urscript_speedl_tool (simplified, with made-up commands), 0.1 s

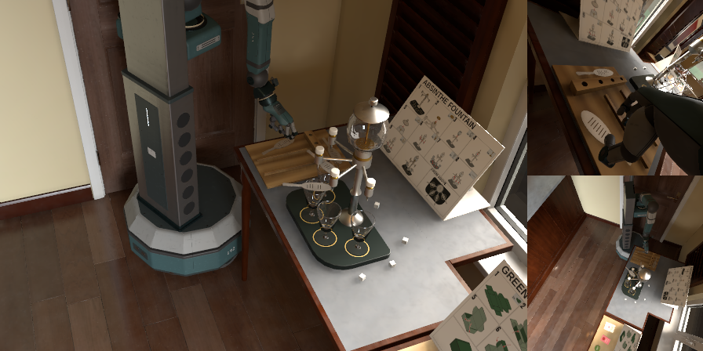R 115 1364 1711, 1 100 4, 73 2 -69, 27, tips 16 18 106, 16 76 107, 6 43 74. Base. Camera 1415, 2 67 74, 100 -4 0

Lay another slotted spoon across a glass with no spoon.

speedl(in_tool([-0.004, 0.002, 0.001, -0.05, 0.04, -0.01]), a=5)
rq_move(183)
set_thumb([0.000, 0.000, 0.000])
set_index([0.000, 0.000, 0.000])
set_middle([0.000, 0.000, 0.000])
set_base([0.000, 0.000, 0.00])
